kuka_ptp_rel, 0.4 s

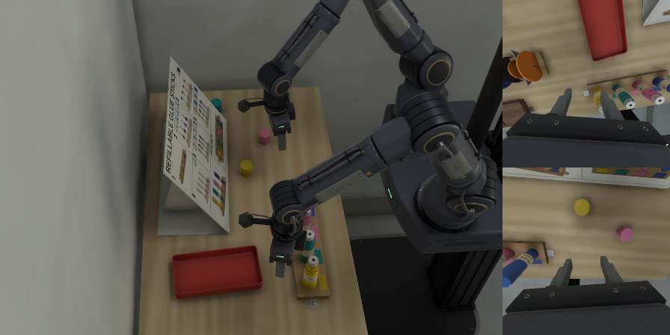R joints -15 41 -4 99 -21 53 21, 453 -126 131, -11 -2 -99, 11 -99 1, 54. L joints -10 32 -25 92 -8 55 -23, 492 298 182, 0 0 -100, -29 -96 0, 55. Torso joints 557. Base. Camera 636 1059 1430, -6 -64 -77, -100 7 1

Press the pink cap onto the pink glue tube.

R: PTP_REL {A1 9.13, A2 0.65, A3 -3.81, A4 1.13, A5 -1.27, A6 -9.94, A7 -3.67}
